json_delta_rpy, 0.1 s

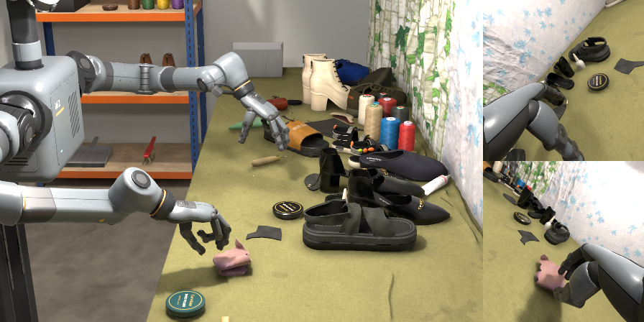R 496 -260 811, 28 7 -96, 92 26 29, 24, tips 17 26 123, 25 67 124, 6 67 124, -13 40 67. L 596 205 877, -1 0 -100, -94 34 1, 96, tips 17 13 122, 29 -106 123, 6 -107 125, -13 -40 66. Camera 657 -1594 1538, -6 93 -37, 100 6 -2

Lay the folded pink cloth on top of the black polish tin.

{"right": {"position": {"x": -0.1, "y": -0.3, "z": 1.7}, "rotation": {"roll": -0.2, "pitch": 0.9, "yaw": -0.2}}, "left": {"position": {"x": 0.1, "y": -0.2, "z": 0.0}}}
